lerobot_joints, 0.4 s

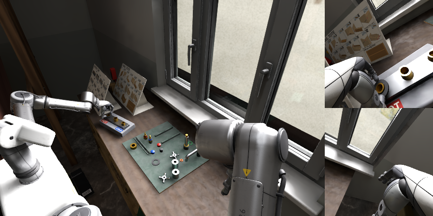R joints 86 109 -46 102 -89 97 -137, 455 -480 1224, 0 1 -100, 88 -48 0, 104, tips 9 -10 133, 25 112 135, 7 113 135, -11 113 131. L joints 30 97 -52 112 54 -39 58, 581 563 850, 1 1 -100, -98 -18 -1, 24, tips 15 -22 122, 17 -76 124, 7 -48 68, -12 -46 60. Torso joints 622. Base. Camera 101 -566 1690, 55 61 -57, 71 -70 -5
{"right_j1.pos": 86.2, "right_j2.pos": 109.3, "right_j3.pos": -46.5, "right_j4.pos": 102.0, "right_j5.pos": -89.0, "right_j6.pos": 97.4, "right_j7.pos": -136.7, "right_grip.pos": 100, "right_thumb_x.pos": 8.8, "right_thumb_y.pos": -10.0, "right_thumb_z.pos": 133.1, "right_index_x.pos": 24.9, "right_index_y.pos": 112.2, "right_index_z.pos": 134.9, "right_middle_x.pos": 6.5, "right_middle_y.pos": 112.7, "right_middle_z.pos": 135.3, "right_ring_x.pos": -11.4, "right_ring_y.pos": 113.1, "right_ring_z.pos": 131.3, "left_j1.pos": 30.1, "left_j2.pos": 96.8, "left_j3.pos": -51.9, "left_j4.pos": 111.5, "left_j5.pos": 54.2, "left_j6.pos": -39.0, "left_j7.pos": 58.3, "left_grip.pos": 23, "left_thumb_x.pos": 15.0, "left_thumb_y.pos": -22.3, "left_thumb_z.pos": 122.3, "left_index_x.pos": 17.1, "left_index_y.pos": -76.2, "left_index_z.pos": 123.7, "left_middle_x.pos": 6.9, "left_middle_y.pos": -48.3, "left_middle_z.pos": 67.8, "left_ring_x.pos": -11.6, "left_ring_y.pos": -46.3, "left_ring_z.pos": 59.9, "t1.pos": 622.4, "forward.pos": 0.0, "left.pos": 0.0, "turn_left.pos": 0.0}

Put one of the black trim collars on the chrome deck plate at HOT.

{"right_j1.pos": 86.2, "right_j2.pos": 109.3, "right_j3.pos": -46.5, "right_j4.pos": 102.0, "right_j5.pos": -89.0, "right_j6.pos": 97.4, "right_j7.pos": -136.7, "right_grip.pos": 100, "right_thumb_x.pos": 8.8, "right_thumb_y.pos": -9.9, "right_thumb_z.pos": 133.1, "right_index_x.pos": 24.9, "right_index_y.pos": 112.2, "right_index_z.pos": 134.9, "right_middle_x.pos": 6.5, "right_middle_y.pos": 112.7, "right_middle_z.pos": 135.4, "right_ring_x.pos": -11.4, "right_ring_y.pos": 113.0, "right_ring_z.pos": 131.4, "left_j1.pos": 29.4, "left_j2.pos": 96.1, "left_j3.pos": -52.0, "left_j4.pos": 111.1, "left_j5.pos": 52.8, "left_j6.pos": -38.6, "left_j7.pos": 59.0, "left_grip.pos": 8, "left_thumb_x.pos": 15.0, "left_thumb_y.pos": -31.2, "left_thumb_z.pos": 120.6, "left_index_x.pos": 18.1, "left_index_y.pos": -67.3, "left_index_z.pos": 120.7, "left_middle_x.pos": 6.9, "left_middle_y.pos": -49.1, "left_middle_z.pos": 67.9, "left_ring_x.pos": -11.6, "left_ring_y.pos": -46.3, "left_ring_z.pos": 59.8, "t1.pos": 622.4, "forward.pos": 0.0, "left.pos": 0.0, "turn_left.pos": 0.0}
